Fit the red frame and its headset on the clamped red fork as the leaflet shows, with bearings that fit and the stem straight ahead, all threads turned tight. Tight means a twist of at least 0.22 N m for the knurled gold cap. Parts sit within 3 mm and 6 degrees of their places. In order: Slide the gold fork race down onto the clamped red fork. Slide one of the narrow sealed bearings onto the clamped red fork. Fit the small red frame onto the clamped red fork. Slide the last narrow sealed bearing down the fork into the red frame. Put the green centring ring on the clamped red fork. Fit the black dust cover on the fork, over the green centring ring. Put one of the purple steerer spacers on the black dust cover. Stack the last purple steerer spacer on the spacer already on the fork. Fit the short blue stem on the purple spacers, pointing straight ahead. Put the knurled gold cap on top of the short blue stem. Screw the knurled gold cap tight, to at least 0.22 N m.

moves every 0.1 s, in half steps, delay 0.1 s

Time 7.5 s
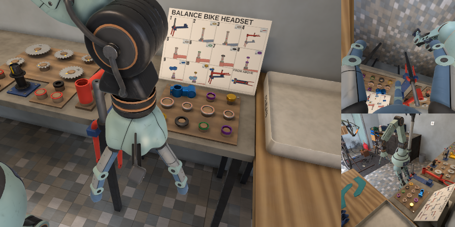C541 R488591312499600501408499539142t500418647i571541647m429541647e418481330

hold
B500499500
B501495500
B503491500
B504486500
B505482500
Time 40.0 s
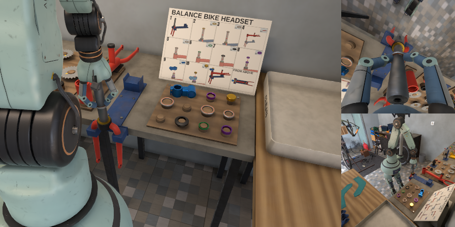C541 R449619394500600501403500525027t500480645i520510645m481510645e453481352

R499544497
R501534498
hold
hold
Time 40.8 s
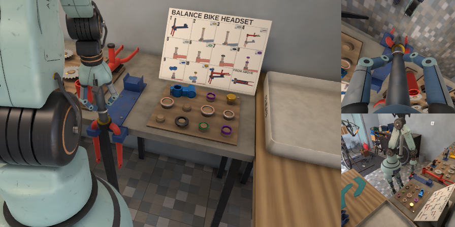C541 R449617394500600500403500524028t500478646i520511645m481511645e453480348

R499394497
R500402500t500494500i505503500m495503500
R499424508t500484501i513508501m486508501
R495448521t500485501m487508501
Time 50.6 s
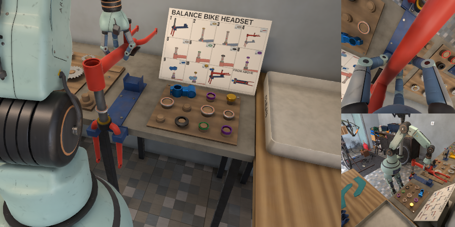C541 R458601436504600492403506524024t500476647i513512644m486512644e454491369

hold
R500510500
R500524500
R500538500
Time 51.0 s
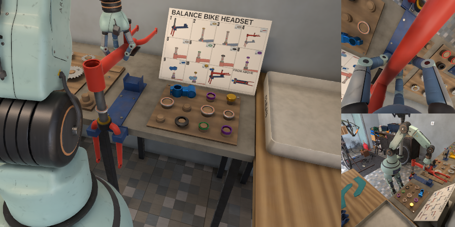C541 R458603436504600492403506524024t500476647i513512644m486512644e454492370

R500544500
R500548500
R500544500
R500534500
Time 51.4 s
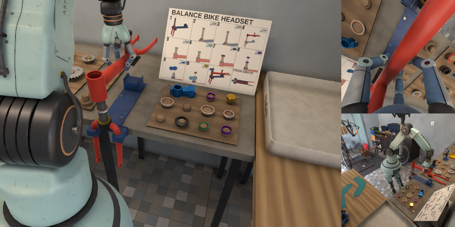C541 R458613436504600492403506524024t500476647i513512644m486512644e454495374

R500524500
R499518497
R501514498
R501506503
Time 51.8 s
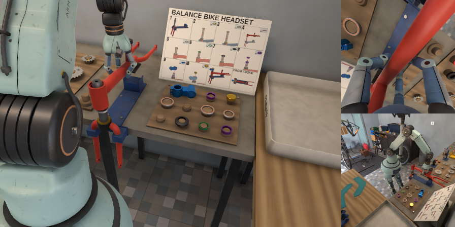C541 R458620436504600492403506524024t500476647i513512644m486512644e454498378

R501502504
R497498503
R496496501
R496496499
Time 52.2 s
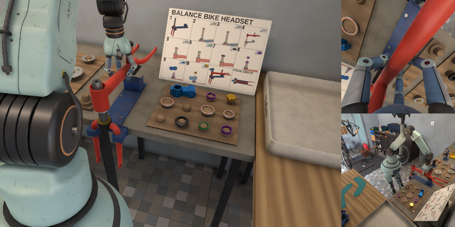C541 R458622437504600492403506524023t500476647i513512644m487512644e454499379

R499496496
R502496494
R504496495
hold
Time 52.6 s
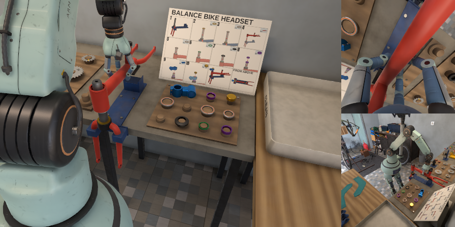C541 R458622436504600492403506524023t500476647i513512644m487512644e454499379

R504498499
R504498501
R501496504
hold
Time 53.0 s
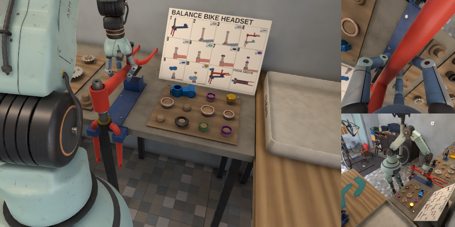C541 R459622436504600492403506524023t500476647i513512644m487512644e455499379

R497496503
R497498501
R499498497
hold
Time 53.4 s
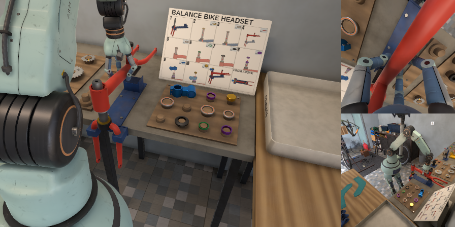C541 R458622437504600492403506524023t500476647i513512644m487512644e455500379

hold
hold
R500492500
R499490502
R501490504
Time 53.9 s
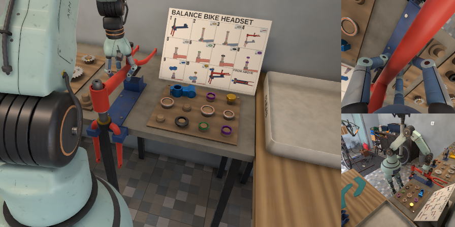C541 R458622437504600492403506524023t500476647i513512644m487512644e455499379

R501494504
R497496503
R494496500
R494496498
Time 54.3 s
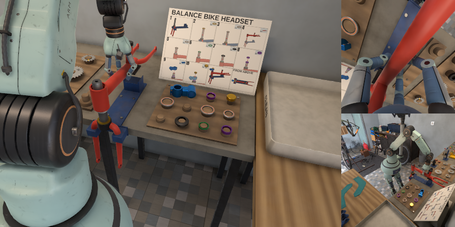C541 R458622437504600492403506524023t500476647i513512644m487512644e454499379

R498498493
R503498492
R504496493
R506496496
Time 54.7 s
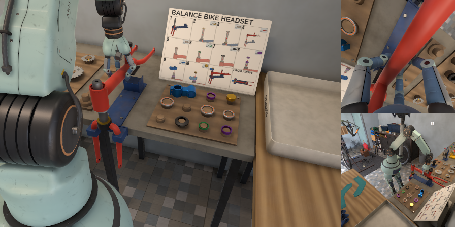C541 R458622436504600492403506524023t500476647i512512644m487512644e454499379

R507496498
R506498502
R503498505
R498496506
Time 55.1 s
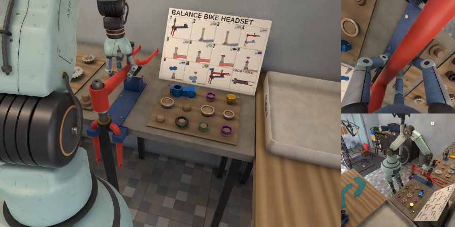C541 R459622436504600492403506524023t500476647i512512644m487512644e455499379

R496496507
R495496503
R497498497
hold
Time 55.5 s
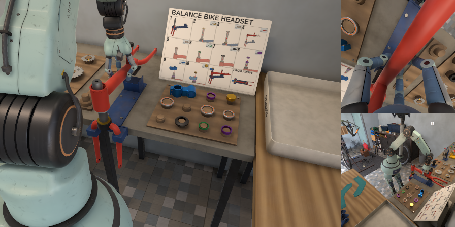C541 R458622437504600492403506524022t500476647i512512644m488512644e455500379

R501496498500498500500
hold
hold
R500500500498500499500
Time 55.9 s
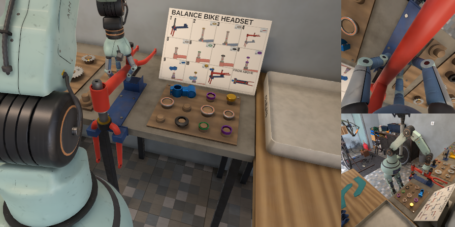C541 R458623436504600492403506523022t500476647i512512644m488512644e455499379

R502504501496500501500
R502506501495500503500
R502510501495500503500i497494497m504494497
Rt500505497i502498499m498497499
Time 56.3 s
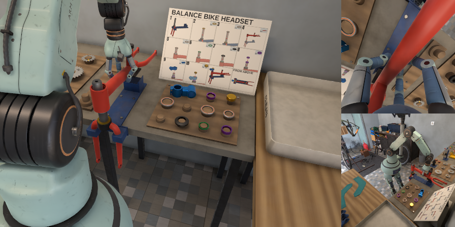C541 R458624436502599489403505523022t500476647i512512644m488512644e455502382

R499502502498500499500t500493499i513504502m487504502
Rt500485500i520508503m479508503
R500498500t500485501i520508503m480508503
Ri512505501m488505501
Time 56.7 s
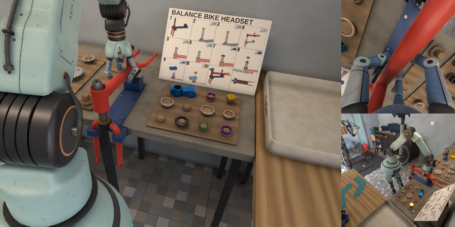C541 R458625437502599488403505523047t500466646i526516646m474517646e455502382

Rt500497500
Ri501500500m499500500
hold
hold
R503480499
